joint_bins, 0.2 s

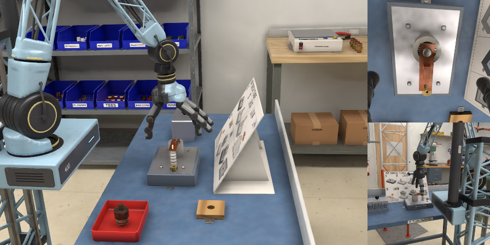R joints -57 13 -22 135 3 30 31, 430 253 952, 8 -1 -100, 100 2 8, 149, tips 0 -87 176, 30 125 157, 0 85 178, -30 124 157. Torso joints 469. Camera 684 -1120 1520, -15 92 -36, 99 14 -4

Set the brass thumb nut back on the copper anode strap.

134 129 130 129 133 127 120 221 128 134 128 128 128 128 128 122 128 128 128 128 128
